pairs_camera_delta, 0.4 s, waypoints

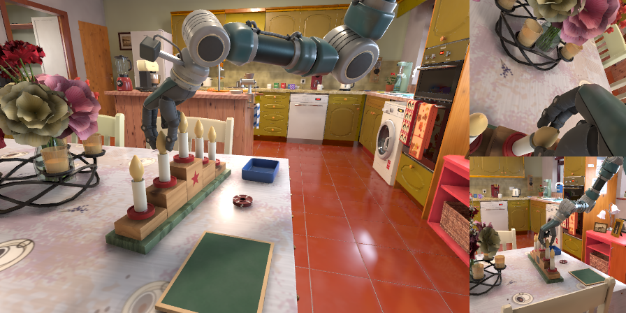R -149 -27 513, -2 96 29, -83 -18 52, 17, tips 14 32 124, 24 64 125, 6 63 124, -10 40 64, -21 39 58. Base. Camera 297, 2 -95 -30

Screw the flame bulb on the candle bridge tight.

position x=+0 y=+0 z=+0 rotation rx=-0.4 ry=+25.7 rz=+7.7 grip=-16 thumb thumb_x=+7 thumb_y=+29 thumb_z=-12 index index_x=-2 index_y=-12 index_z=-3 middle middle_x=-1 middle_y=-13 middle_z=-6 ring ring_x=+0 ring_y=+0 ring_z=-6 little little_x=+0 little_y=+1 little_z=-4 | base forward=+0 left=+0 turn_left=+0.0
